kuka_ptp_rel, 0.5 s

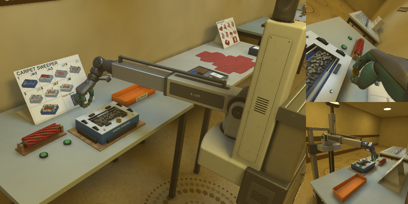R joints -6 87 291 37 -80 -82, 815 201 118, 1 0 -100, 11 99 1, 19, tips 15 30 121, 24 63 122, 6 66 123, -8 28 65, -17 31 57. Torso joints 710. Base. Camera -285 1101 912, 52 -71 -48, -78 -62 8

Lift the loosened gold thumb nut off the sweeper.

PTP_REL {A1 -6.98, A2 -0.08, A3 -16.4, A4 -16.60, A5 22.18, A6 44.58}
GRIP(4.6)
